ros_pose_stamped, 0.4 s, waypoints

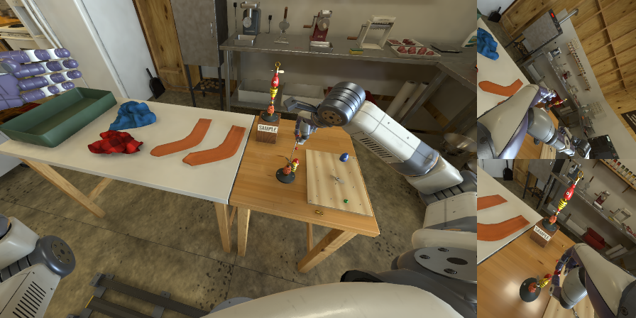R 511 -338 1003, 6 9 -99, 92 -38 2, 3, tips 17 34 106, 18 59 108, 7 44 67, -10 41 59, -21 41 53. L 479 182 1299, -4 -100 7, -98 5 20, 96, tips 15 12 123, 21 -106 124, 4 -106 125, -13 -107 122, -28 -104 102. Camera 127 -22 1387, 66 -19 -73, -27 -96 0
right_pose: {position: {x: 0.5108, y: -0.3383, z: 1.0033}, orientation: {x: -0.830, y: -0.556, z: -0.048, w: 0.020}}
right_gripper: {position: 0.0027}
right_thumb: {thumb_x: 0.0175, thumb_y: 0.0338, thumb_z: 0.1060}
right_index: {index_x: 0.0183, index_y: 0.0586, index_z: 0.1076}
right_middle: {middle_x: 0.0068, middle_y: 0.0443, middle_z: 0.0666}
right_ring: {ring_x: -0.0096, ring_y: 0.0413, ring_z: 0.0593}
right_little: {little_x: -0.0212, little_y: 0.0409, little_z: 0.0532}
left_pose: {position: {x: 0.4791, y: 0.1818, z: 1.2993}, orientation: {x: 0.518, y: -0.442, z: 0.451, w: 0.576}}
left_gripper: {position: 0.0960}
left_thumb: {thumb_x: 0.0150, thumb_y: 0.0120, thumb_z: 0.1231}
left_index: {index_x: 0.0211, index_y: -0.1056, index_z: 0.1242}
left_middle: {middle_x: 0.0040, middle_y: -0.1062, middle_z: 0.1253}
left_ring: {ring_x: -0.0126, ring_y: -0.1069, ring_z: 0.1215}
left_little: {little_x: -0.0282, little_y: -0.1044, little_z: 0.1022}

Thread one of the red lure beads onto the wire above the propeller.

right_pose: {position: {x: 0.5112, y: -0.3373, z: 0.9967}, orientation: {x: -0.826, y: -0.552, z: -0.100, w: 0.059}}
right_gripper: {position: 0.0000}
right_thumb: {thumb_x: 0.0177, thumb_y: 0.0357, thumb_z: 0.1053}
right_index: {index_x: 0.0183, index_y: 0.0558, index_z: 0.1063}
right_middle: {middle_x: 0.0068, middle_y: 0.0444, middle_z: 0.0666}
right_ring: {ring_x: -0.0097, ring_y: 0.0415, ring_z: 0.0594}
right_little: {little_x: -0.0210, little_y: 0.0409, little_z: 0.0531}
left_pose: {position: {x: 0.4791, y: 0.1817, z: 1.2993}, orientation: {x: 0.518, y: -0.442, z: 0.451, w: 0.576}}
